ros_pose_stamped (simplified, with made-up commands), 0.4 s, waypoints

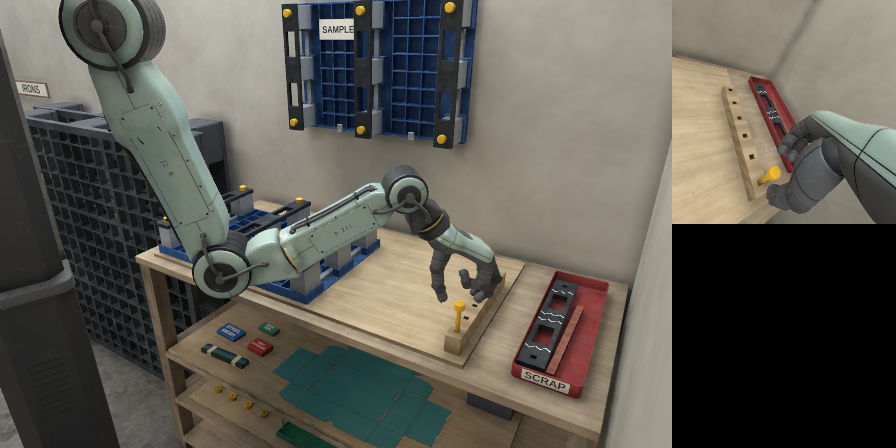R 568 -255 945, 0 0 -100, 88 -48 0, 49, tips 19 22 149, 31 90 150, 8 90 150, -13 48 79. Base. Camera -75 -790 1447, 51 76 -40, 83 -56 -3
pose: {position: {x: 0.5681, y: -0.2553, z: 0.9448}, orientation: {x: -0.860, y: -0.511, z: -0.002, w: 0.000}}
gripper: {position: 0.0491}
thumb: {thumb_x: 0.0194, thumb_y: 0.0220, thumb_z: 0.1485}
index: {index_x: 0.0310, index_y: 0.0905, index_z: 0.1499}
middle: {middle_x: 0.0078, middle_y: 0.0899, middle_z: 0.1495}
ring: {ring_x: -0.0133, ring_y: 0.0479, ring_z: 0.0794}
base: {forward: 0.0000, left: 0.0000, turn_left: 0.000}

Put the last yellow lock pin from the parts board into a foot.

pose: {position: {x: 0.5698, y: -0.2551, z: 0.9298}, orientation: {x: -0.860, y: -0.511, z: -0.003, w: 0.000}}
gripper: {position: 0.0351}
thumb: {thumb_x: 0.0195, thumb_y: 0.0307, thumb_z: 0.1485}
index: {index_x: 0.0310, index_y: 0.0817, index_z: 0.1499}
middle: {middle_x: 0.0078, middle_y: 0.0821, middle_z: 0.1496}
ring: {ring_x: -0.0133, ring_y: 0.0479, ring_z: 0.0789}
base: {forward: -0.0002, left: 0.0000, turn_left: 0.000}
